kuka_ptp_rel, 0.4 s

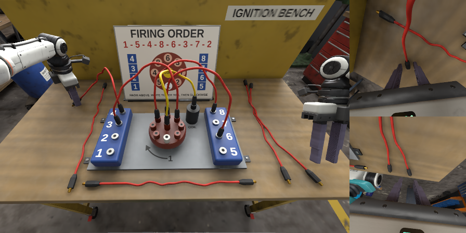R joints 104 60 -125 81 111 -108 15, 327 -446 82, -64 -1 -77, 2 -100 0, 38. L joints 90 28 -118 29 100 -75 -46, 633 461 30, 3 24 -97, -74 -65 -18, 39. Torso joints 376. Base. Head 0 50. Camera 147 0 491, 64 0 -77, 0 -100 0

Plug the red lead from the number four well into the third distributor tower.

R: PTP_REL {A1 -0.02, A2 -0.05, A3 0.00, A4 -0.06, A5 0.02, A6 -0.01, A7 -0.01}
L: PTP_REL {A1 -0.98, A2 -0.52, A3 0.33, A4 -1.30, A5 0.03, A6 0.43, A7 -0.56}
